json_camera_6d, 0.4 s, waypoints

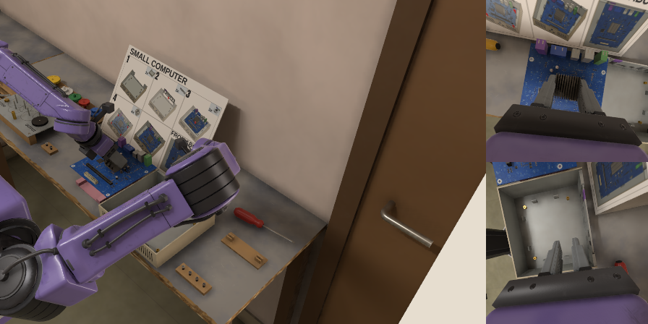R -155 89 1198, -38 48 79, 66 -46 59, 22. L -355 -12 1287, 25 42 87, 75 48 -45, 43. Base. Camera 974, 8 -75 -66
{"right": {"position": [-0.155, 0.089, 1.198], "rotation": [-0.646, -0.751, 0.139, 0.661, -0.459, 0.594], "gripper": 0.022}, "left": {"position": [-0.355, -0.012, 1.287], "rotation": [0.610, -0.768, 0.198, 0.752, 0.480, -0.452], "gripper": 0.043}, "base": [0.000, 0.000, 0.000]}

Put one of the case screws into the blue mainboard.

{"right": {"position": [-0.133, 0.206, 1.098], "rotation": [-0.735, -0.520, 0.435, 0.667, -0.444, 0.598], "gripper": 0.018}, "left": {"position": [-0.230, 0.075, 1.207], "rotation": [0.610, -0.768, 0.193, 0.750, 0.482, -0.453], "gripper": 0.033}, "base": [0.000, 0.000, 0.000]}
